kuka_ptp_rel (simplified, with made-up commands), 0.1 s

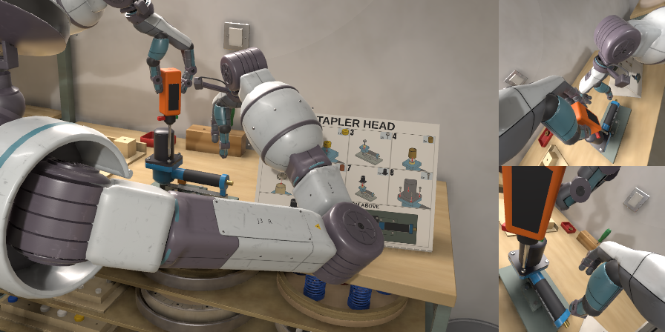R joints 102 38 -46 113 67 -87 24, 737 -66 165, 2 5 -100, 79 61 4, 75, tips 22 10 153, 34 106 155, 9 106 154. L joints 141 40 -72 117 84 -90 53, 642 26 317, -2 4 -100, -91 41 3, 35, tips 21 -30 153, 34 -84 155, 10 -86 155. Torso joints 288. Base. Camera -325 -712 594, 82 44 -37, 49 -87 6

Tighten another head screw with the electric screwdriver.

R: GRIP(75.3)
L: PTP_REL {A1 -0.17, A2 0.06, A3 -0.06, A4 0.06, A5 -0.18, A6 0.11, A7 -0.03}
L: GRIP(20.1)
